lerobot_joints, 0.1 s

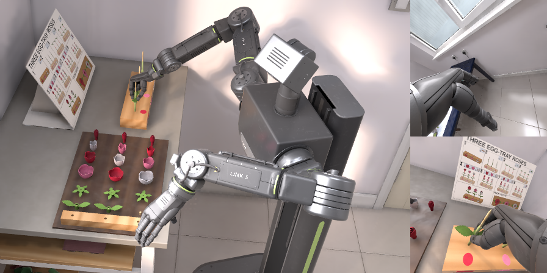R joints 55 114 -87 111 64 -20 70, 361 -555 110, 23 26 -94, 75 -67 0, 3, tips 13 28 104, 13 49 106, 6 38 53, -8 36 47, -18 35 43. L joints -18 131 32 118 93 -65 73, 484 272 353, 0 0 -100, -94 -34 0, 81, tips 13 10 103, 18 -89 104, 3 -90 105, -11 -90 102, -24 -88 86. Torso joints 688. Base. Camera 726 1116 1402, -28 -71 -65, -95 29 10
{"right_j1.pos": 55.3, "right_j2.pos": 113.5, "right_j3.pos": -86.8, "right_j4.pos": 111.2, "right_j5.pos": 63.6, "right_j6.pos": -20.0, "right_j7.pos": 69.9, "right_grip.pos": 3, "right_thumb_x.pos": 12.6, "right_thumb_y.pos": 28.0, "right_thumb_z.pos": 104.1, "right_index_x.pos": 13.1, "right_index_y.pos": 48.9, "right_index_z.pos": 105.9, "right_middle_x.pos": 5.5, "right_middle_y.pos": 37.9, "right_middle_z.pos": 53.1, "right_ring_x.pos": -8.1, "right_ring_y.pos": 36.1, "right_ring_z.pos": 47.0, "right_little_x.pos": -18.3, "right_little_y.pos": 34.7, "right_little_z.pos": 42.6, "left_j1.pos": -17.6, "left_j2.pos": 131.1, "left_j3.pos": 32.5, "left_j4.pos": 118.0, "left_j5.pos": 92.9, "left_j6.pos": -65.3, "left_j7.pos": 73.5, "left_grip.pos": 100, "left_thumb_x.pos": 12.7, "left_thumb_y.pos": 10.4, "left_thumb_z.pos": 103.3, "left_index_x.pos": 17.7, "left_index_y.pos": -89.1, "left_index_z.pos": 104.2, "left_middle_x.pos": 3.3, "left_middle_y.pos": -89.5, "left_middle_z.pos": 105.2, "left_ring_x.pos": -10.5, "left_ring_y.pos": -90.1, "left_ring_z.pos": 102.1, "left_little_x.pos": -23.7, "left_little_y.pos": -87.9, "left_little_z.pos": 85.7, "t1.pos": 687.9, "forward.pos": 0.0, "left.pos": 0.0, "turn_left.pos": 0.0}

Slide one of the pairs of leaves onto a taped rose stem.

{"right_j1.pos": 55.7, "right_j2.pos": 113.1, "right_j3.pos": -87.6, "right_j4.pos": 110.9, "right_j5.pos": 62.3, "right_j6.pos": -19.8, "right_j7.pos": 70.9, "right_grip.pos": 0, "right_thumb_x.pos": 13.2, "right_thumb_y.pos": 35.5, "right_thumb_z.pos": 101.6, "right_index_x.pos": 14.3, "right_index_y.pos": 40.2, "right_index_z.pos": 103.2, "right_middle_x.pos": 5.5, "right_middle_y.pos": 37.9, "right_middle_z.pos": 53.0, "right_ring_x.pos": -8.2, "right_ring_y.pos": 35.8, "right_ring_z.pos": 47.3, "right_little_x.pos": -18.0, "right_little_y.pos": 34.7, "right_little_z.pos": 42.5, "left_j1.pos": -17.6, "left_j2.pos": 131.1, "left_j3.pos": 32.5, "left_j4.pos": 118.0, "left_j5.pos": 92.8, "left_j6.pos": -65.3, "left_j7.pos": 73.5, "left_grip.pos": 100, "left_thumb_x.pos": 12.6, "left_thumb_y.pos": 10.4, "left_thumb_z.pos": 103.3, "left_index_x.pos": 17.7, "left_index_y.pos": -89.0, "left_index_z.pos": 104.2, "left_middle_x.pos": 3.3, "left_middle_y.pos": -89.5, "left_middle_z.pos": 105.2, "left_ring_x.pos": -10.5, "left_ring_y.pos": -90.1, "left_ring_z.pos": 102.1, "left_little_x.pos": -23.7, "left_little_y.pos": -87.9, "left_little_z.pos": 85.7, "t1.pos": 687.9, "forward.pos": 0.0, "left.pos": -0.1, "turn_left.pos": 0.0}
